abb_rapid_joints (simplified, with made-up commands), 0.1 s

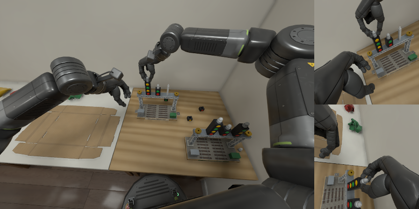R joints 114 32 -105 90 99 -50 13, 554 -59 259, 0 0 -100, 70 71 0, 9, tips 14 33 124, 25 58 126, 6 57 125, -10 42 56, -22 42 51. L joints 78 39 -61 121 62 -84 66, 445 55 238, -8 -25 -97, -97 26 2, 36, tips 15 -21 124, 24 -72 126, 7 -72 125, -10 -40 66, -21 -39 60. Torso joints 258. Base. Head -11 46. Camera 107 -15 584, 63 -13 -76, -19 -98 1
T_ROB_R: MoveAbsJ [113.9,32.4,-104.8,90.4,99.0,-49.6,12.8], v10, fine, tool0;
T_ROB_R: g_MoveTo 9.2;
T_ROB_R: Set_thumb [14.2,33.2,124.3];
T_ROB_R: Set_index [24.7,57.7,125.8];
T_ROB_R: Set_middle [5.7,57.1,125.0];
T_ROB_R: Set_ring [-9.8,41.8,56.0];
T_ROB_R: Set_little [-21.9,41.9,50.7];
T_ROB_L: MoveAbsJ [77.7,38.7,-60.9,121.3,62.0,-83.6,65.5], v10, fine, tool0;
T_ROB_L: g_MoveTo 36.0;
T_ROB_L: Set_thumb [14.6,-21.2,123.9];
T_ROB_L: Set_index [23.7,-72.2,125.5];
T_ROB_L: Set_middle [6.6,-72.2,125.4];
T_ROB_L: Set_ring [-9.8,-40.4,66.3];
T_ROB_L: Set_little [-21.0,-38.8,59.7];
Set_torso [258.2];
Set_base [0.0,0.0,0.0];
Set_head [-11.0,45.6];

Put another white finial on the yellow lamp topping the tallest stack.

T_ROB_R: MoveAbsJ [114.0,32.3,-104.7,90.3,99.2,-49.7,12.7], v10, fine, tool0;
T_ROB_R: g_MoveTo 11.6;
T_ROB_R: Set_thumb [14.3,31.8,124.3];
T_ROB_R: Set_index [24.7,59.6,125.8];
T_ROB_R: Set_middle [5.7,59.0,125.0];
T_ROB_R: Set_ring [-9.8,42.1,55.9];
T_ROB_R: Set_little [-21.6,41.9,50.6];
T_ROB_L: g_MoveTo 36.2;
T_ROB_L: Set_thumb [14.7,-21.1,123.9];
T_ROB_L: Set_index [23.7,-72.8,125.5];
T_ROB_L: Set_middle [6.5,-72.9,125.4];
T_ROB_L: Set_ring [-9.8,-39.7,66.1];
T_ROB_L: Set_little [-21.6,-38.7,59.6];
Set_base [-0.1,0.0,0.0];
